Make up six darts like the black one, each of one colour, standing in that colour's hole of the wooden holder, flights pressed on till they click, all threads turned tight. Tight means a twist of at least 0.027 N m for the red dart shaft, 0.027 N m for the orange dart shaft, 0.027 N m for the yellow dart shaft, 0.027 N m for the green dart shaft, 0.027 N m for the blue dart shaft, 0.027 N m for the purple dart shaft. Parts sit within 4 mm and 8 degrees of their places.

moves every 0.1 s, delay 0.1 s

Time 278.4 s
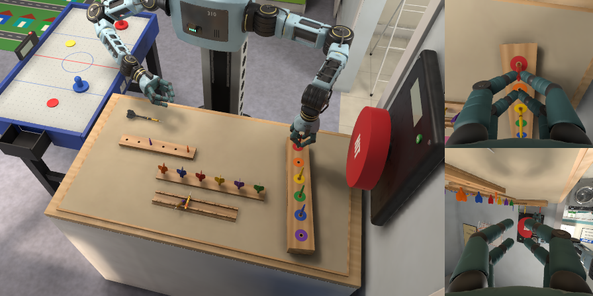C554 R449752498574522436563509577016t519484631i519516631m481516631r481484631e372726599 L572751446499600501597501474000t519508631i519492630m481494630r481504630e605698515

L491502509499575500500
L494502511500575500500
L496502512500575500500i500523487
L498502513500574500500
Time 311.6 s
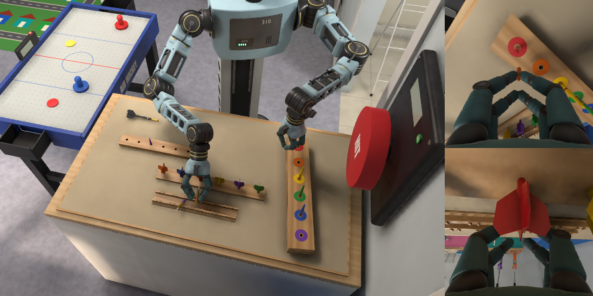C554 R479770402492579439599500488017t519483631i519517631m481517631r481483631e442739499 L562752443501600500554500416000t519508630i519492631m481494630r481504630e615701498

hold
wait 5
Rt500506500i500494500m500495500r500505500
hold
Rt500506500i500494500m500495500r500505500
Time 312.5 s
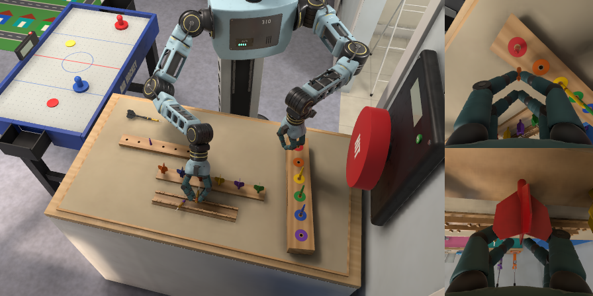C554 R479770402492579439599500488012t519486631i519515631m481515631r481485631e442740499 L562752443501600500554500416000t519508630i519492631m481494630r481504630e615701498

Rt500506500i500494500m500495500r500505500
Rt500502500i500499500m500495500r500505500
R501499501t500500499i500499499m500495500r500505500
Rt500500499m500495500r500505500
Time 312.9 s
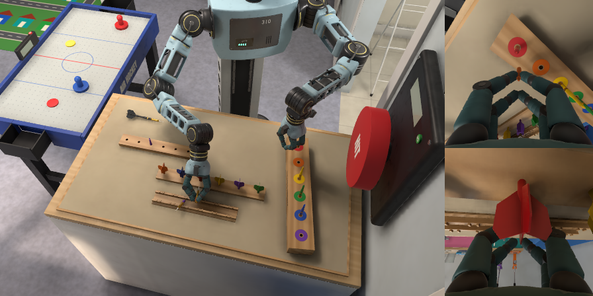C554 R479770402492579439599500488006t519490632i519512632m481509631r481491631e442740499 L562752443501600500554500416000t519508630i519492631m481494630r481504630e615701498

R501499501t500506498i500492497m500496498r500504498
Rt500512495i500483493m500488493r500512493
Rt500517492i500476488m500480488r500520488
Rt500517491i500474486m500479487r500521487
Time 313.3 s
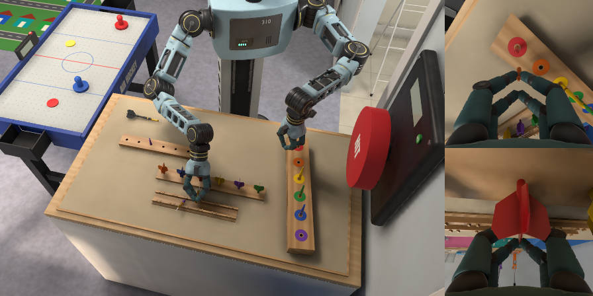C554 R479770402492579439599500488004t519491631i519511631m481506630r481494630e442740499 L562752443501600500554500416000t519508630i519492631m481494630r481504630e615701498

Rt500516492m500480488r500520488
hold
Rt500515493
Rt500510496i500481491m500487493r500513493
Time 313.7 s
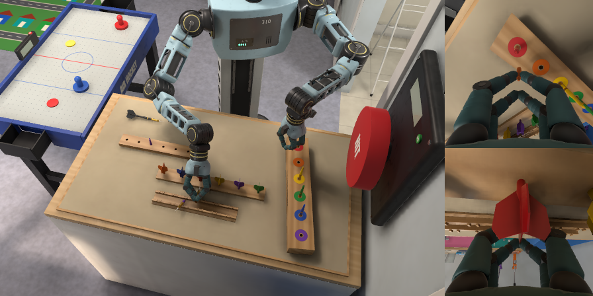C554 R479770402492579439599500488002t519492630i519511631m481505630r481495630e442740499 L562752443501600500554500416000t519508630i519492631m481494630r481504630e615701498

Rt500506498i500487495m500493497r500507497
hold
hold
R500496501t500508497i500486494m500492496r500508496
R500492500
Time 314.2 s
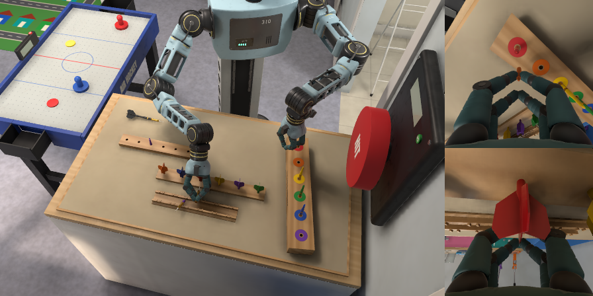C554 R479770402492579439599500488003t519491631i519511632m481506630r481494630e442740499 L562752443501600500554500416000t519508630i519492631m481494630r481504630e615701498

R499484497
R499477495
R499470494
R499467494
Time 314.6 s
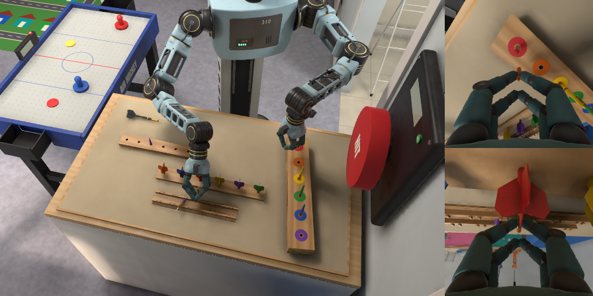C554 R479766401492579439599500488003t519492631i519511632m481506630r481494630e442738497 L561752443501600500554500416000t519508630i519492631m481494630r481504630e615701498

R499469496
R499476499
R500485501
hold
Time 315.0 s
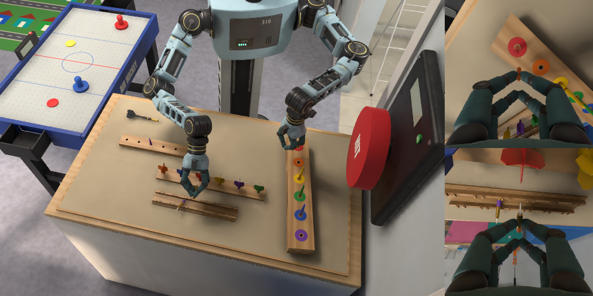C554 R479756399492579439599500488003t519492631i519511632m481506630r481494630e443735494 L562752443501600500554500416000t519508630i519492631m481494630r481504630e615701498

hold
hold
hold
R501505501
R501511501
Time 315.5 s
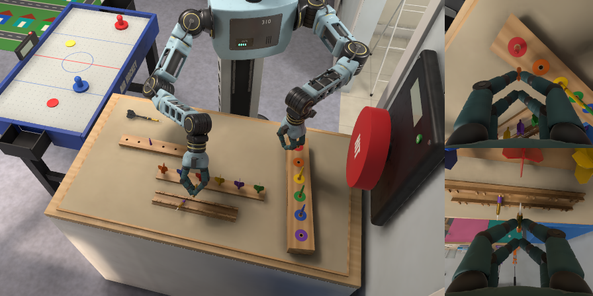C554 R479754399492579439599500488003t519492631i519511632m481506630r481494630e443734494 L562752443501600500554500416000t519508630i519492631m481494630r481504630e615701498

R501520503
R501525505
R502527507
R502527508
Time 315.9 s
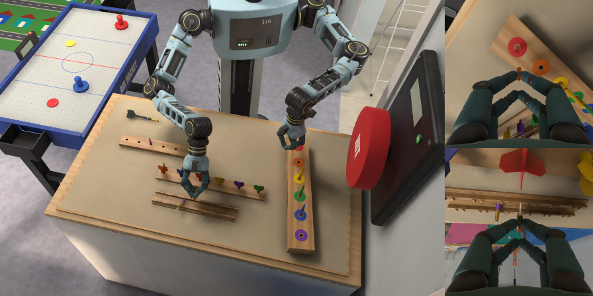C554 R479760399492579439599500488003t519492631i519511632m481506630r481494630e443736495 L562752443501600500554500416000t519508630i519492631m481494630r481504630e615701498

R502521507
R502516506
R501510504
R501506502
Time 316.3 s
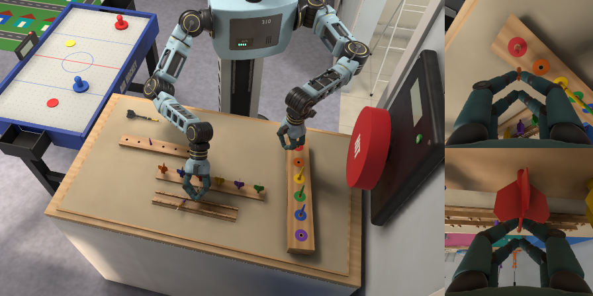C554 R479768401492579439599500488003t519492631i519511632m481506630r481494630e442739498 L562752443501600500554500416000t519508630i519492631m481494630r481504630e615701498

R501502501500500499500
hold
hold
R500500501
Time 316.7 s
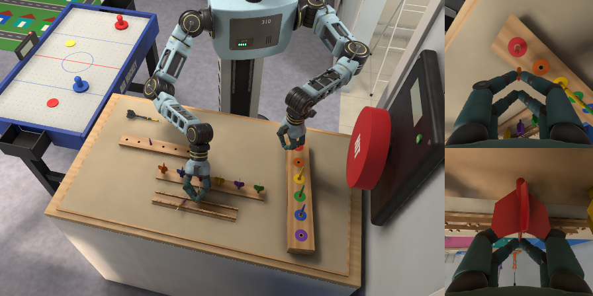C554 R480770402493579439599500488003t519492631i519511632m481506630r481494630e442740499 L562751443501600500554500416000t519508630i519492631m481494630r481504630e615701498

hold
hold
Rt500504499i500493497m500496498r500504498
Rt501500500i500499500m500499500r500499500
Rt500498500i500502500m500502500r500498500
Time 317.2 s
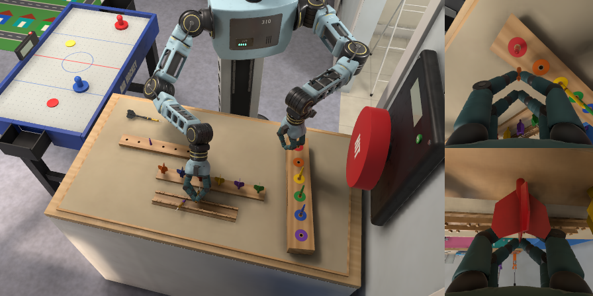C554 R480770402493579439599499488004t519491631i519511632m481506630r481494630e442740499 L562752443501600500554500416000t519508630i519492631m481494630r481504630e615701498

Rt500496500i500504500m500504500r500496500
Rt500493499i500506499m500507500r500493500
Rm500507500
Rt500496500i500502500m500506501r500495501
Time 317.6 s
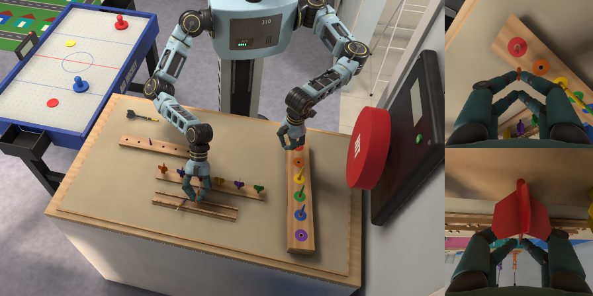C554 R479770402493579439599500488014t519486631i519516632m481511630r481489630e442740499 L562752443501600500554500416000t519508630i519492631m481494630r481504630e615701498

Rr500497501
Rt500500501i500499500
hold
Rm500501500r500499500
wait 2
R501500501
R501501501
hold
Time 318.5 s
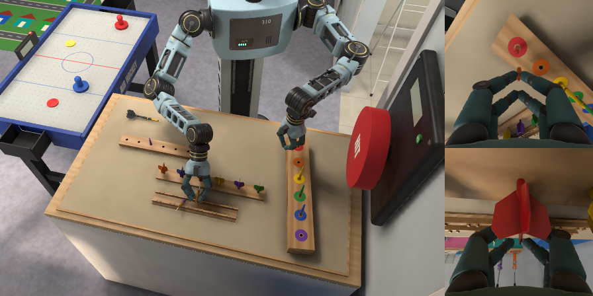C554 R479770402493579439599499488017t519484632i519517631m481516631r481484631e442740499 L562752443501600500554500416000t519508630i519492631m481494630r481504630e615701498

hold
hold
Rt500506500i500494500m500495500r500505500
hold
Rt500506500i500494500m500495500r500505500
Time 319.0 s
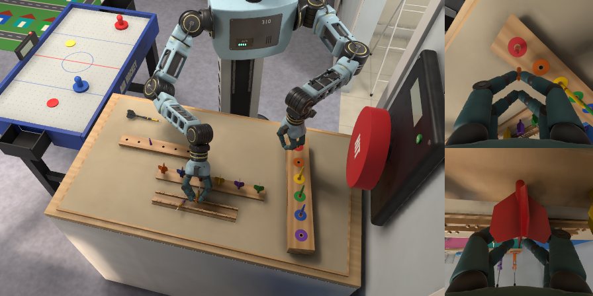C554 R480771402493579439599499488015t519485632i519516631m481515631r481485631e442740499 L562752443501600500554500416000t519508630i519492631m481494630r481504630e615701498

Rt500506500i500494500m500495500r500505500
Rt500501499i500499499m500495500r500505500
Rm500495500r500505500
Ri500499499m500495500r500505500
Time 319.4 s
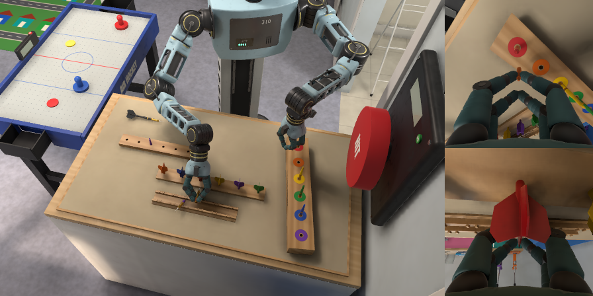C554 R480771402493579439599499488006t519490632i519512632m481509631r481491631e442740499 L562752443501600500554500416000t519508630i519492631m481494630r481504630e615701498

Rt500508497i500489496m500493496r500507496
Rt500514494i500480491m500485491r500515491
Rt500518491i500474486m500478486r500522486
Rt500517492
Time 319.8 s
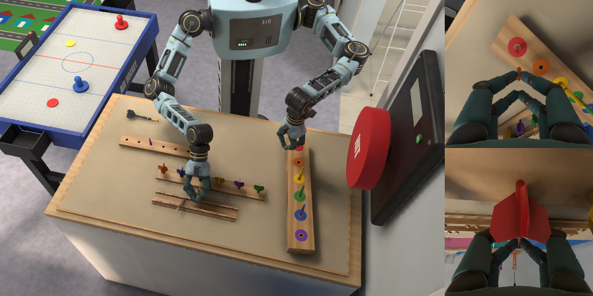C554 R480771402493579439599499488004t519491631i519511631m481506630r481494630e442740499 L562752443501600500554500416000t519508630i519492631m481494630r481504630e615701498

Rm500480488r500520488
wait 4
R500496501
R500492500
R500483497
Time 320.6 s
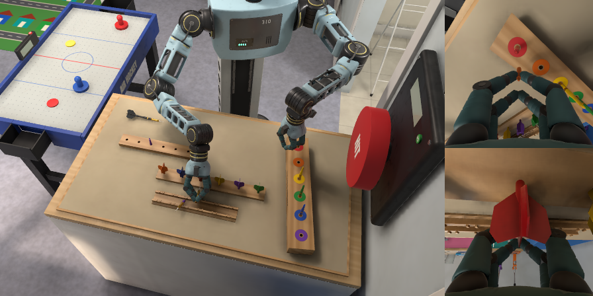C554 R480771402493579439599500488003t519492630i519511631m481505630r481495630e442740499 L562752443501600500554500416000t519508630i519492631m481494630r481504630e615701498

R499476495
R499468494
R499466494
R499468496
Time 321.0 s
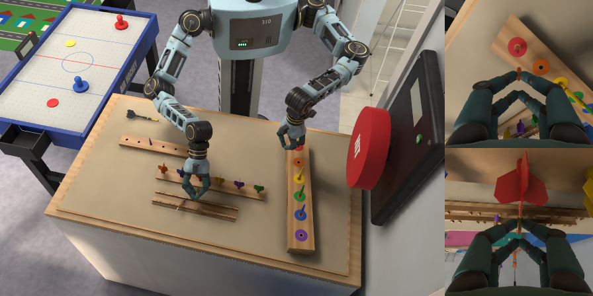C554 R479764400493579439599499488003t519492630i519511631m481505630r481495630e443738497 L562752443501600500554500416000t519508630i519492631m481494630r481504630e615701498

R500475499
R500485501
R500492501
R500497501
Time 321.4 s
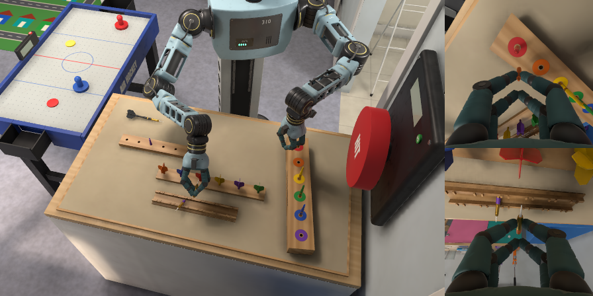C554 R479755399493579439599499488003t519492630i519511631m481505630r481495630e443734494 L562752443501600500554500416000t519508630i519492631m481494630r481504630e615701498

hold
hold
R505497509499496499500
R512495520499491498500
R522492536498482495500
